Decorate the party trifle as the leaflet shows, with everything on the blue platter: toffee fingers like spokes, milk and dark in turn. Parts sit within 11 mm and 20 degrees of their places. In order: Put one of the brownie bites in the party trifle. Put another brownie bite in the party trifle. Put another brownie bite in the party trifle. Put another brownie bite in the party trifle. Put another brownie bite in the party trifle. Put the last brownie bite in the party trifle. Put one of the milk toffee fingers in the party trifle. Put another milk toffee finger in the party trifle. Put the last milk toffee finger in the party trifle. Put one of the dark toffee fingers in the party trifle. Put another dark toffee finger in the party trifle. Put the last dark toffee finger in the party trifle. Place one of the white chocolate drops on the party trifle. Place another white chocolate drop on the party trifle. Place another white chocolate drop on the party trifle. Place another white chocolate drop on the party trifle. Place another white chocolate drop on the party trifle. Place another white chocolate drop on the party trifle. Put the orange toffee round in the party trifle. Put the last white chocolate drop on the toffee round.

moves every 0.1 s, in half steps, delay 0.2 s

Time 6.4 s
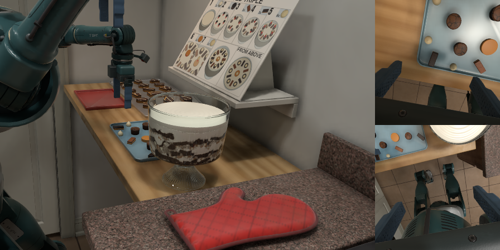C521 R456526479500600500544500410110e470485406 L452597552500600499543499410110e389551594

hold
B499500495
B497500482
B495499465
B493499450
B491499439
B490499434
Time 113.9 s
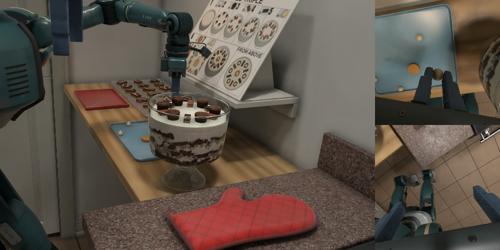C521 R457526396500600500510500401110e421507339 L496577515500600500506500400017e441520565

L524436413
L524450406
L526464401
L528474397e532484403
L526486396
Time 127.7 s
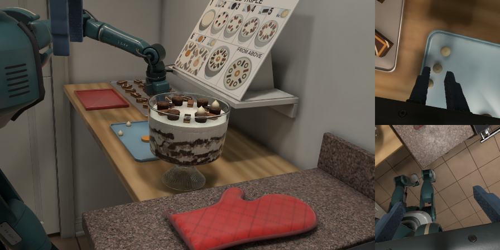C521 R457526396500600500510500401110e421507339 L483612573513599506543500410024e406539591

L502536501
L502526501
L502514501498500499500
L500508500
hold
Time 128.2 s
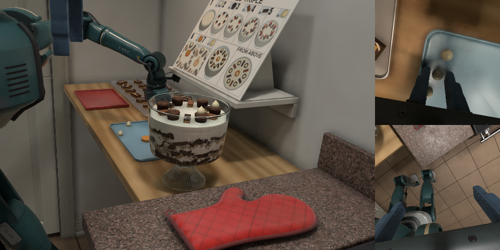C521 R457526396500600500510500401110e421507339 L483620573513599506543500410024e408541591

hold
L500500500500500500491
hold
hold
hold
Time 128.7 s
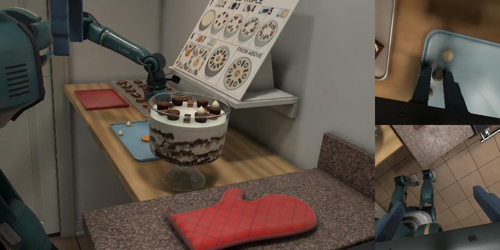C521 R457526396500600500510500401110e421507339 L483620573513599505543499410017e408541591

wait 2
L500494500
L497484501
L496468499
L495454496
L495444479
L495438457
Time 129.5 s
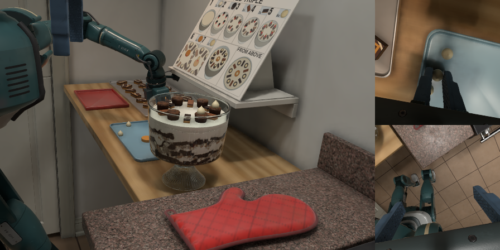C521 R457526396500600500510500401110e421507339 L483615573513599505543499410017e405540591

L496430438
L500426429e521470491
L505424422e534458483
L511424418500500500500e543456478
L511428416e546462475
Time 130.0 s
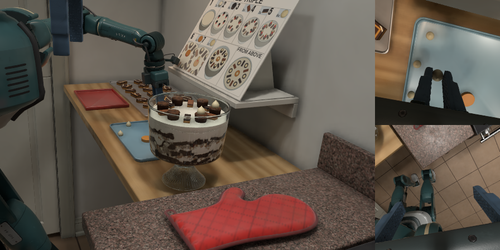C521 R457526396500600500510500401110e421507339 L482597559513599505543499410017e409534589

L514430415e550460470
L515432413
L518434410
L521438407
L521440407
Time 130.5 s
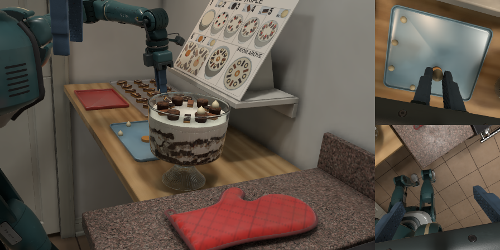C521 R457526396500600500510500401110e421507339 L486578536513599506543499410017e422523581

L521446407e553454437
L523450404e551454430
L525458403500500500500
L525466404
L523478408
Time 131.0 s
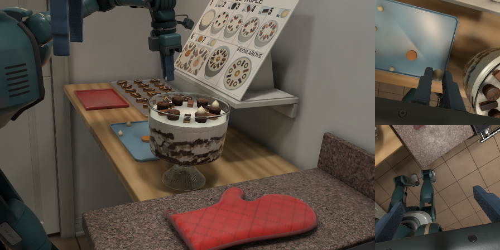C521 R457526396500600500510500401110e421507339 L492563511513599506543500410017e437511563

L521490418
L517506434
L512520453
L507534477e514506482
L503542493
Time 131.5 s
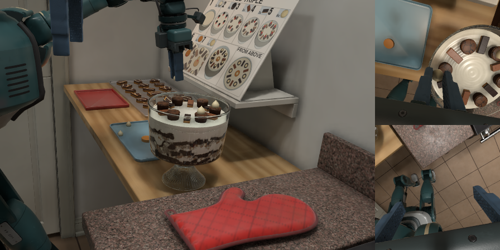C521 R457526396500600500510500401110e421507339 L497560489513599506544500410017e447509547

L500536500
L500528500
L500516500
L500508500
hold
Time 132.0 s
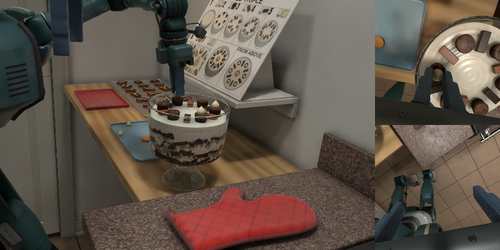C521 R457526396500600500510500401110e421507339 L498569487513599506543500410017e449512547

hold
L500502500500500500507
hold
hold
hold
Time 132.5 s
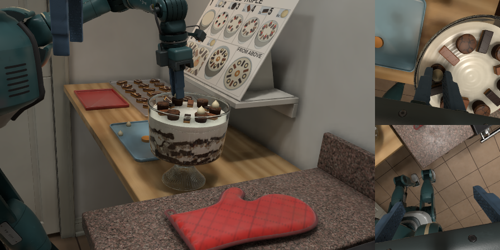C521 R457526396500600500510500401110e421507339 L498570487513599506543500410021e449512547

L500494500
L500488500
L500476500
L500464500
L497460514
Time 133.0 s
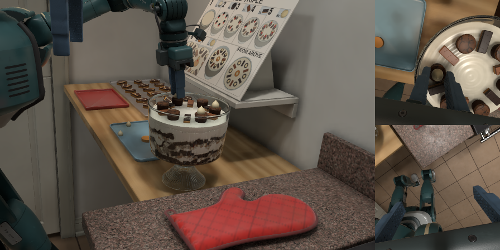C521 R457526396500600500510500401110e421507339 L498568487513599506543500410024e448511547

L491466535501500498500
L486480559501500496506
L483494575501500496500e460498559
L480510589504500495500
L478524594504500495500
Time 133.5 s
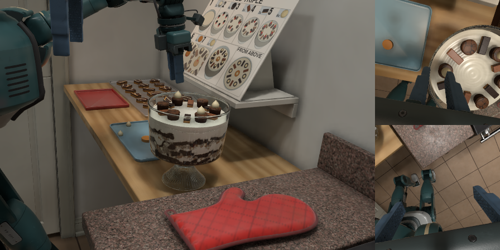C521 R457526396500600501510501401110e421507339 L495560496515599506543499410030e442509556

L480540595502500494500
L482552594503500493500
L483562592505500493500e447538565
L485566588505500493500e446536556
L488568586505500493500e448544550
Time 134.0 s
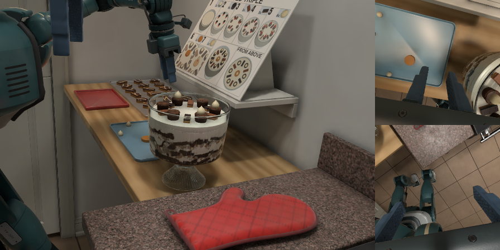C521 R457526396500600501510501401110e421507339 L490570521521597509543499410030e428517575

L491572584505500493500e447548548
L493574583504500491500
L494576581504500491500
L496576582505500493500
L500574582504498495500
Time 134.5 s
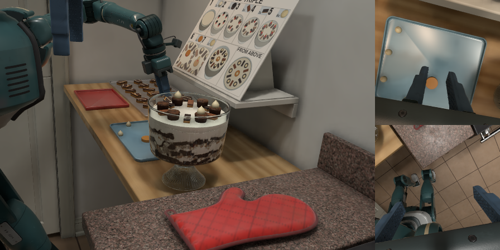C521 R457526396500600501510501401110e421507339 L487589544528595512543499410030e413530587

L505570581502498494500
L507564580502500494500
L512552578502500494500
L517538571
L516524553503500499500
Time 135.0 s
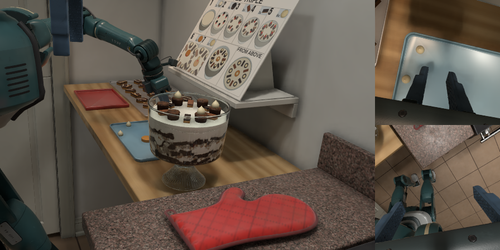C521 R457526396500600501510501401110e421507339 L488608566532593515543499410030e404539591

L508508523503500499500
L504500506501500498500
hold
hold
L503518499
